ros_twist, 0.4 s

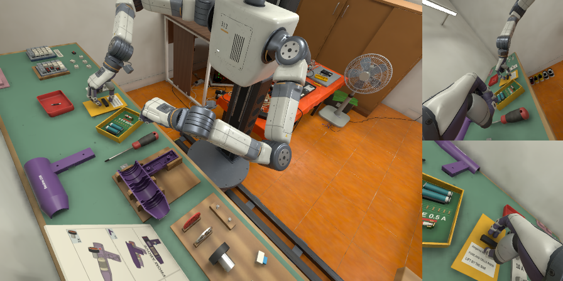R 561 -256 827, 3 -1 -100, 100 -4 3, 31, tips 15 24 124, 23 70 126, 6 70 126, -10 40 66, -21 39 60. L 517 57 933, 12 -48 -87, -20 84 -50, 0, tips 21 -44 81, 18 -48 124, 6 -44 74, -10 -41 66, -22 -39 60. Base. Camera 757 511 1399, -53 -43 -73, -73 66 14

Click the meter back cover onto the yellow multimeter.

right_twist: {linear: {x: 0.001, y: 0.000, z: -0.005}, angular: {x: 0.00, y: 0.00, z: 0.00}}
right_gripper: {position: 0.021}
right_thumb: {thumb_x: 0.002, thumb_y: 0.012, thumb_z: -0.001}
right_index: {index_x: 0.000, index_y: -0.015, index_z: -0.001}
right_middle: {middle_x: 0.000, middle_y: -0.013, middle_z: 0.000}
right_ring: {ring_x: 0.000, ring_y: 0.000, ring_z: 0.000}
right_little: {little_x: 0.000, little_y: 0.000, little_z: 0.000}
left_twist: {linear: {x: 0.000, y: 0.000, z: 0.000}, angular: {x: 0.00, y: 0.00, z: 0.00}}
left_gripper: {position: 0.000}
left_thumb: {thumb_x: 0.000, thumb_y: 0.000, thumb_z: 0.000}
left_index: {index_x: 0.000, index_y: 0.000, index_z: 0.000}
left_middle: {middle_x: 0.000, middle_y: 0.000, middle_z: 0.000}
left_ring: {ring_x: 0.000, ring_y: 0.000, ring_z: 0.000}
left_little: {little_x: 0.000, little_y: 0.000, little_z: 0.000}
cmd_vel: {linear: {x: 0.000, y: 0.000}, angular: {z: 0.000}}
